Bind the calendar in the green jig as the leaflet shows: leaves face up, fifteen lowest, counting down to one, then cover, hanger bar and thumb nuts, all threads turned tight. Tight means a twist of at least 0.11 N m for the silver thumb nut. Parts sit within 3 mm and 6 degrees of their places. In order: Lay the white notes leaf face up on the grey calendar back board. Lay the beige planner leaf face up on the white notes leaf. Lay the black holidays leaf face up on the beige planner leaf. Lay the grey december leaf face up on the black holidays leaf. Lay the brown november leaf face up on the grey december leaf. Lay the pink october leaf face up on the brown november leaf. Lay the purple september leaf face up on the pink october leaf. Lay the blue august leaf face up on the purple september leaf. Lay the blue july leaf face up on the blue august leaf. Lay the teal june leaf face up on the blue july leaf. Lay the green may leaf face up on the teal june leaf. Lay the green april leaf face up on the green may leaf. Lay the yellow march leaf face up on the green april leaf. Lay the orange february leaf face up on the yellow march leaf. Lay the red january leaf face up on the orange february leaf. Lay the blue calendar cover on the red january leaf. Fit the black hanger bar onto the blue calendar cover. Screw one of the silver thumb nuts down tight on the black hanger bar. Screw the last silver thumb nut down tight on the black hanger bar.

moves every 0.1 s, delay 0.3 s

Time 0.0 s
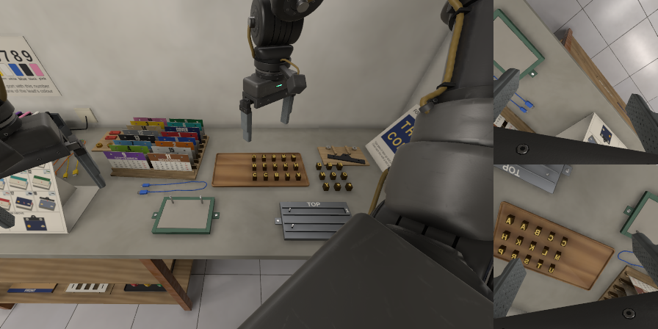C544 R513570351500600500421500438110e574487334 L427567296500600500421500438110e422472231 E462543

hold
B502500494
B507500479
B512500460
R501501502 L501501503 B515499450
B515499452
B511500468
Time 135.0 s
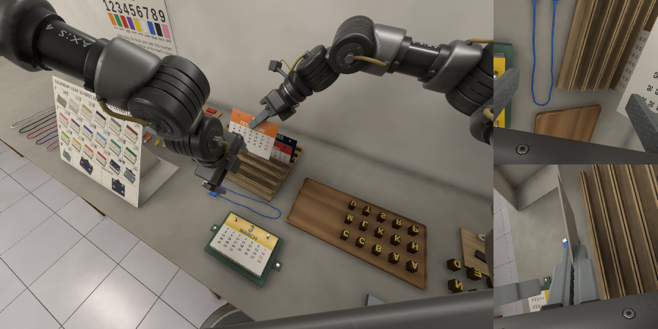C550 R503594362431572498547548574001e602543327 L492602336527586544544449574110e420508309 E494550

R493501500490500506500 L503498532508500495500
R495500500494500504500 L506506519504500498500e500514506
R498500500497500503500 L506506510e504507504
L504504503e502503502
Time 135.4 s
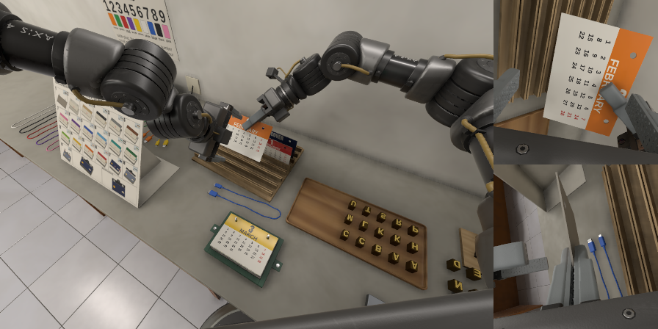C550 R499595362423562485540565564001e600549328 L491593354536572560537430561110e410515309 E494550

R500499499 Le500502501
hold
R499500500499500500500
R500500500
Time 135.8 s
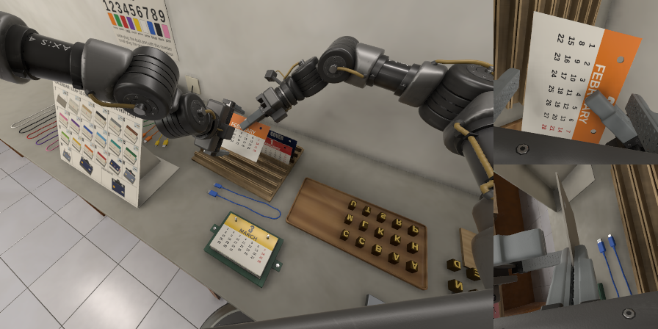C550 R498595362421559482538569561001e599550329 L492595358537570561537428560110e411517310 E494550

L500500500
hold
L501502502
L503506505500501499500
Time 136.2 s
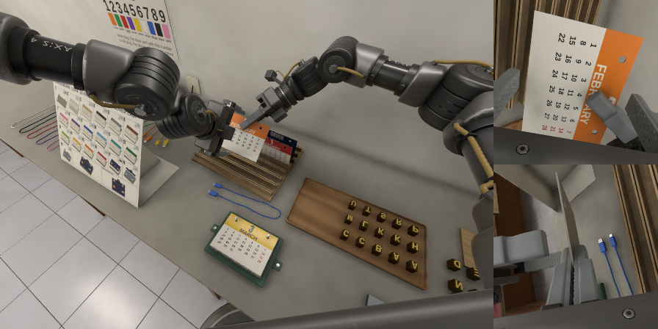C550 R498595362421559481538570561001e599550329 L492595358537570561536428560110e411517310 E494550

L504509507
L504508508
L503506505
L502503503
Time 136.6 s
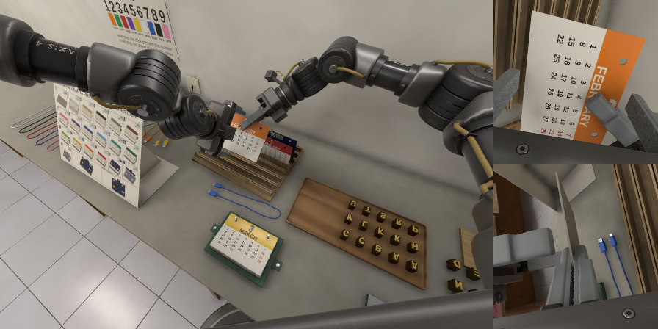C550 R498595362421559481538570561001e599550329 L493597360538570561536428559110e411519312 E494550

hold
hold
hold
L500500500500500500487
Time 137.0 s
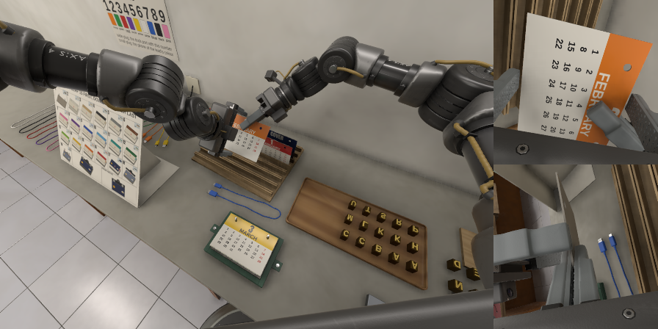C550 R498595362421559481538570561001e599550329 L494599361538570561536428559110e412521312 E494550

hold
hold
hold
hold
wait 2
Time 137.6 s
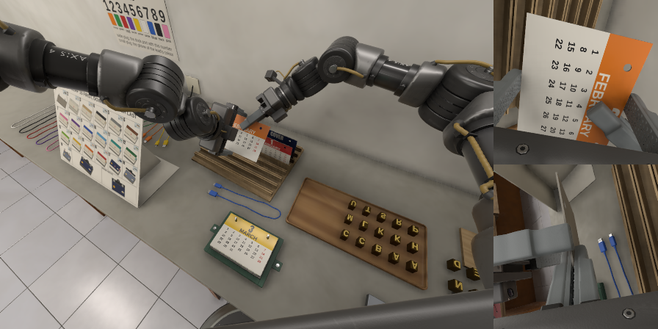C550 R498595362421559481538570561001e599550329 L494599361538570561536428559105e412521312 E494550

L500500500500500500504
R500500500500500500519
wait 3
R505496501 L498504495
R514489503 L494512486499500501500e498502500
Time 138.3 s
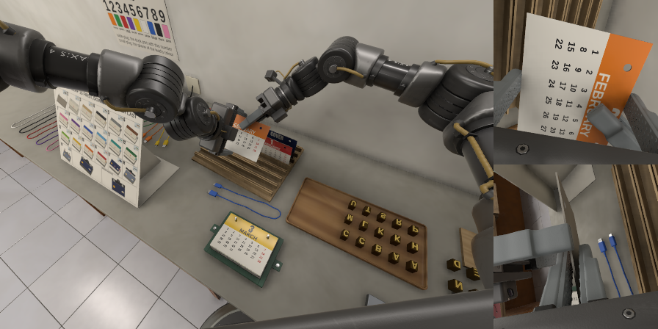C550 R498595362421559481538570561020e599550329 L494599361538570561536428559104e412521312 E494550

R525485507503500498500 L492519473496500503500e502499500
R533485509507500495500 L494520459492500505500e512492500
R532492511512500493500 L498518449487499508500
R524502510514500491500 L501515444485499510500
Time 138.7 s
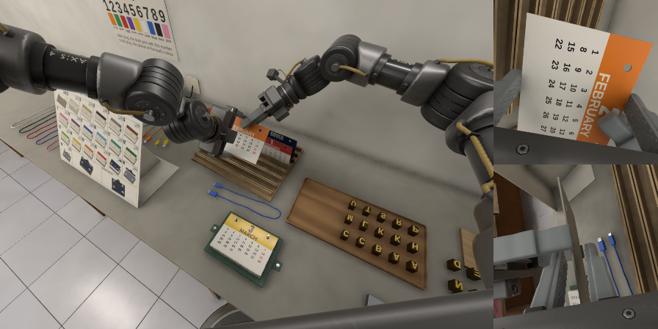C550 R501592363421559481538570561020e601547328 L493601358538570561536428560105e412522312 E494550

R516511509516501490500 L502513443483499510500
R512514510516501490500 L501512443483499510500e535482498
R510515509516501490500 L501512444483499510500e536483497
R511513509516501490500 L501511443483499511500e537486497
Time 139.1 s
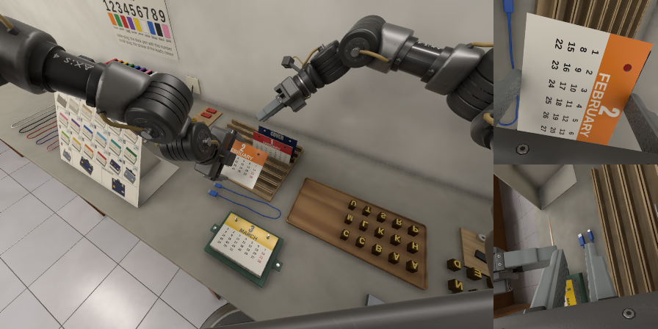C550 R512591367428568492544555571020e606541325 L492609339530583548543444571104e422516313 E494550

R512512509516501489500 L502511441482499511500e535491497
R512512509516501489500 L502510442483499511500e534495498
R511515509516500490500 L502512443483500510500e533501499
R511519509516501490500 L501515443483500510500e533507501
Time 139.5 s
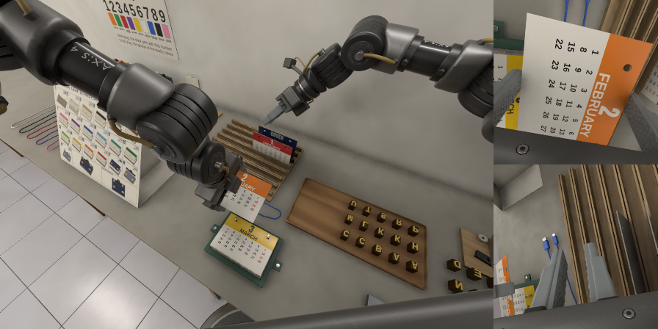C550 R517596371437578509551532580020e608539324 L492614316517594528548467582104e436511311 E494550

R510524508513501491500 L501519452485500508500e529514503
R506526505509501494500 L502521468490499505500
R503523502 L501520484495499503500
R501517500 L500516494498500501500
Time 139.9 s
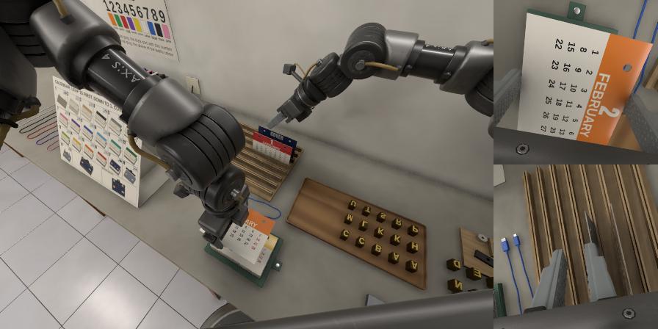C550 R521603375449582527554507584020e609539324 L493619295503600507550492586104e448513312 E494550

R500508500 L499509499
hold
hold
R500500500
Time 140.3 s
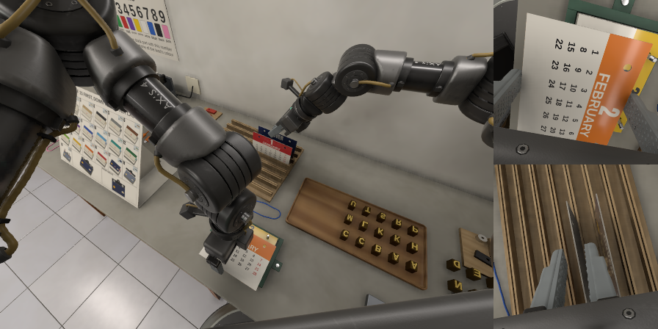C550 R522611375452582531555500584020e609543324 L493626288500600500550500587104e452519313 E494550

hold
R500502500501500500500 L501500501
R499508500502500499500 L504502509
R499516499502500498500 L507504517
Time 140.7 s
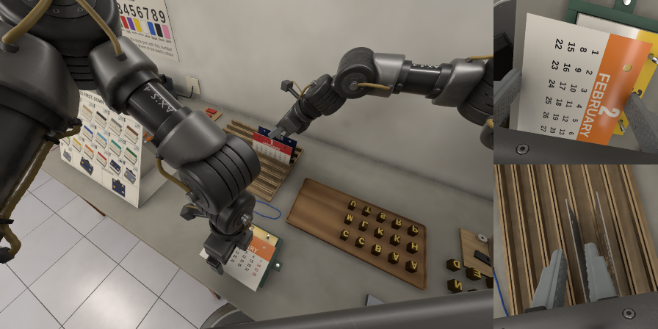C550 R522611376452582531555501583020e609543324 L493627289500600500550500587104e452519314 E494550

R499524499 L508505522
R499527500 L507506521
R500524500 L505506515
R500517500 L503506508
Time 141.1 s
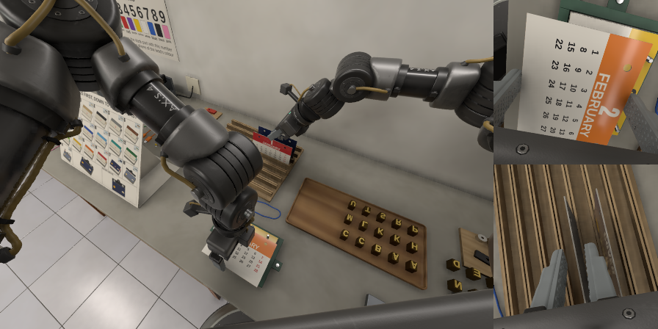C550 R522615376453582533555498583020e608546325 L495628293500600500550500587104e451521314 E494550

R500509500e500504500 L501507502
R500505499501499500480 L500507500
R500502500 L500507500
R500502500500500500500 L500507500
